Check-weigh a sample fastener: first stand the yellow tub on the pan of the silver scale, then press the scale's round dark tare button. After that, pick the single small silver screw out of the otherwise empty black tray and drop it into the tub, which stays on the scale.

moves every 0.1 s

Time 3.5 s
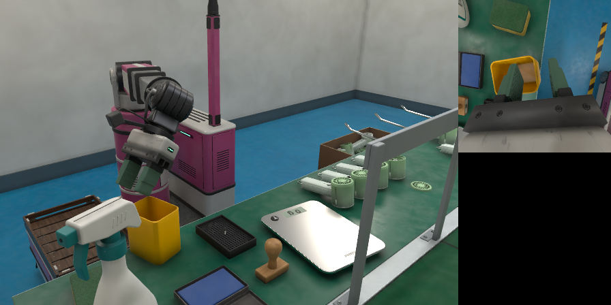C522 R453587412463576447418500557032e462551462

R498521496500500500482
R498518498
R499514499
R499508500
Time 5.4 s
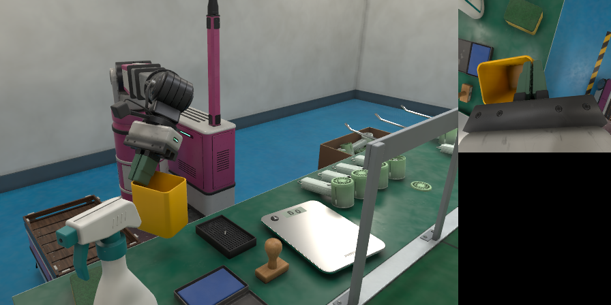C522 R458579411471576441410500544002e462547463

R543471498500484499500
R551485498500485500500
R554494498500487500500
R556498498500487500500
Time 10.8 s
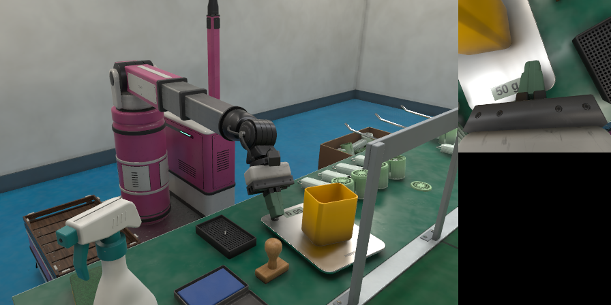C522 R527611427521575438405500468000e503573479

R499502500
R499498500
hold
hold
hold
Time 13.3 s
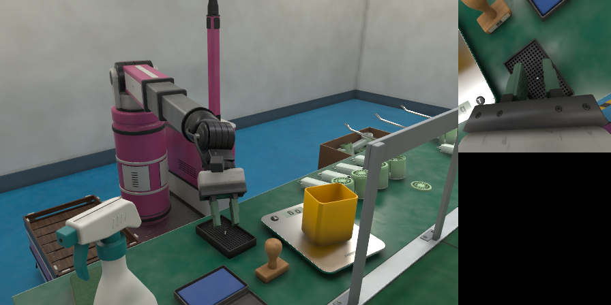C522 R499608414513576436402501480027e482571468

hold
hold
R498502500500500500492
R498506500499500500487
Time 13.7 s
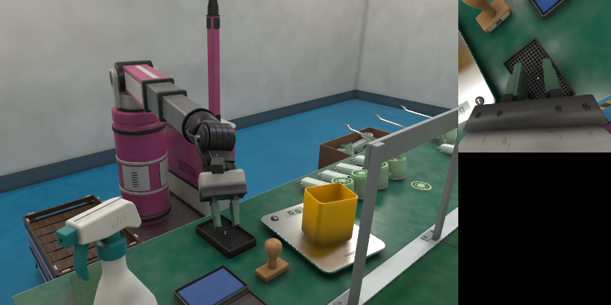C522 R499609414513576436402500480024e482572468

R498507500
R499505500500500500500
R499502500
hold
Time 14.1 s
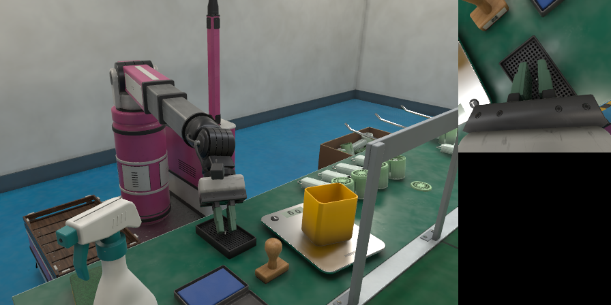C522 R499612414513575436402500480014e481574468

R499498501500500500486
hold
R499498500
hold
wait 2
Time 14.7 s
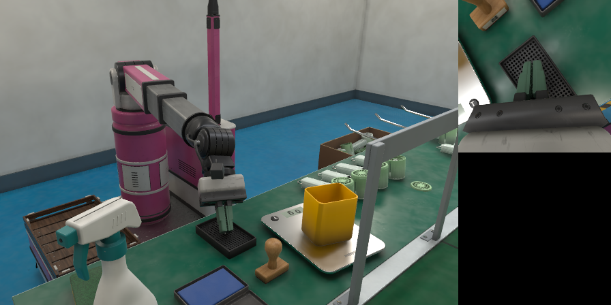C522 R499612414513575436402500480002e481574468

R500489500
R502479500
R509469500499499500500
R518463500499498500500
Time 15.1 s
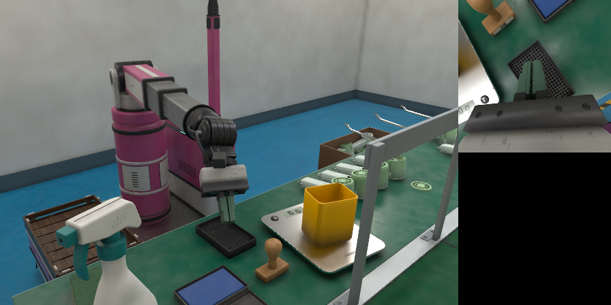C522 R501604414513575435402500480002e483568468

R524459500499498500500
R527458499499498499500
R531461499499498499500
R535466499499497500500
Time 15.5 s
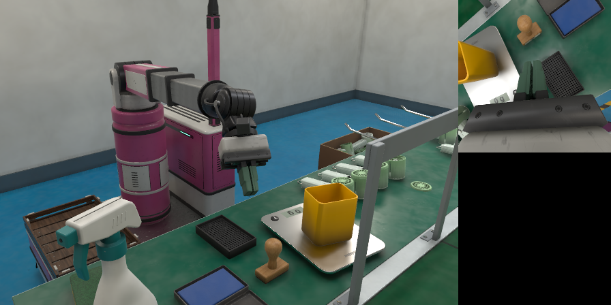C522 R513587414516574435403500477002e493553468

R540473498499497500500
R545481498499498499500
R547489498499498499500
R548495499499498500500
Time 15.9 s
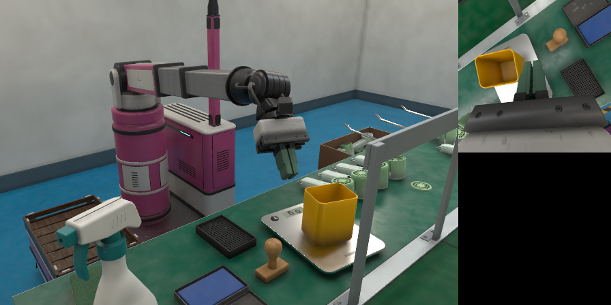C522 R532579413518573435404500473002e510546466

R547502499499498500500
R543507498499498499500
R530516499499498499500
R515523500499498499500
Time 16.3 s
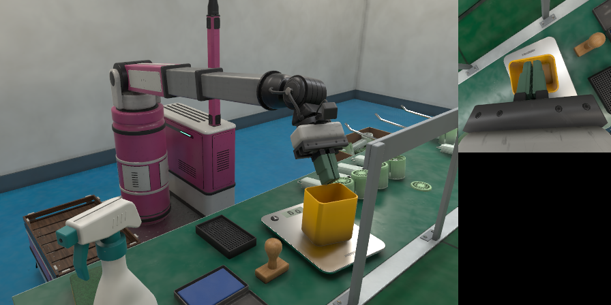C522 R550583412520573434404500471002e526550465

R505522501500498500500
R500516501
R499509500
hold
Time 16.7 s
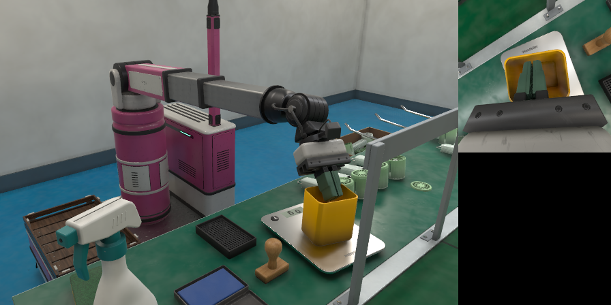C522 R552591413521572434405500469002e526557465

hold
hold
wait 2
R498498500
hold
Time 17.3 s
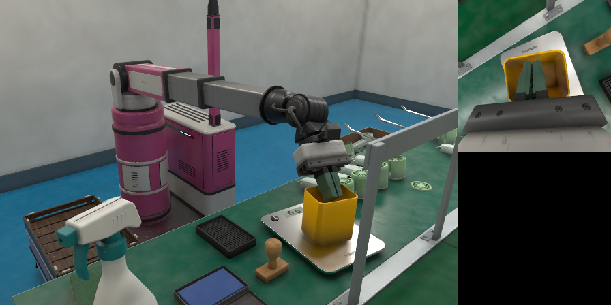C522 R552591412521573434405500469002e526557465

hold
hold
R498498500500500499516
R498496500500500500519
R499490500
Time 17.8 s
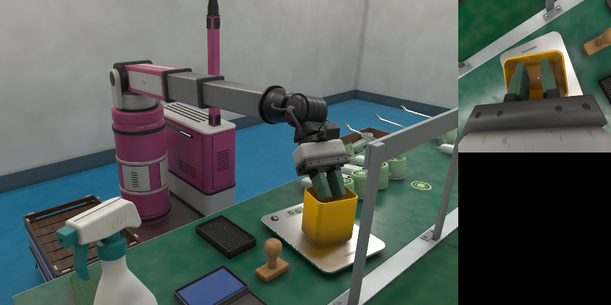C522 R551590412521573434405500469021e526557465

R499481501500500500517
R498471504
R497463507500500499538
R495461513
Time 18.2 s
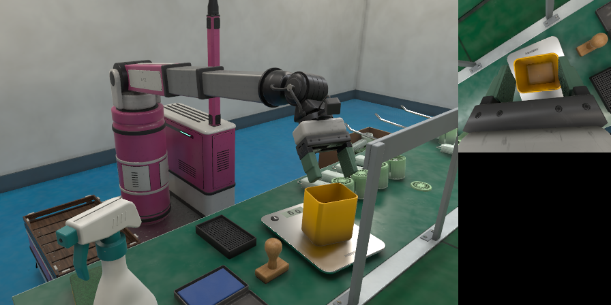C522 R551578414521573435405500469076e525547466

R493466518500500500526
R494475517
R496484512
R497491506
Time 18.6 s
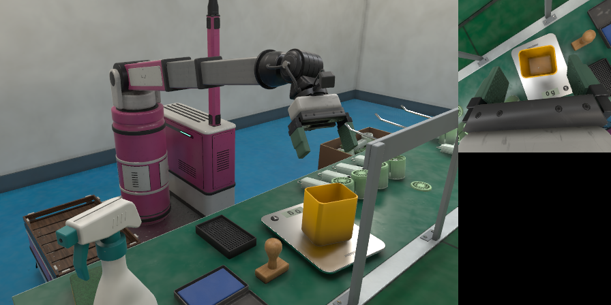C522 R549569421521573435405500469094e523538472

hold
R499498500
hold
hold
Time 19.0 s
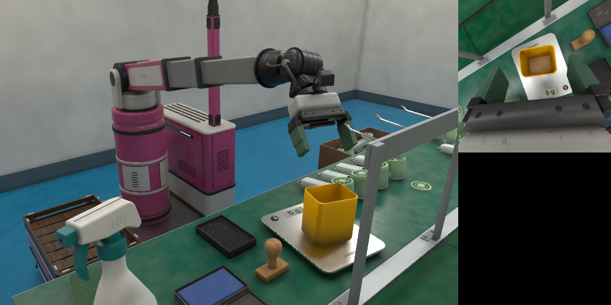C522 R549569421521573435405500469094e523537473

hold
hold
hold
hold
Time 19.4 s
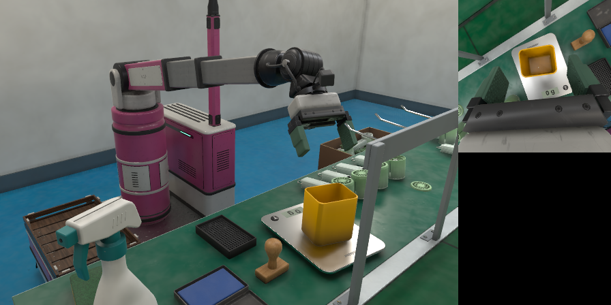C522 R549569421521573435405500469094e523537473

done
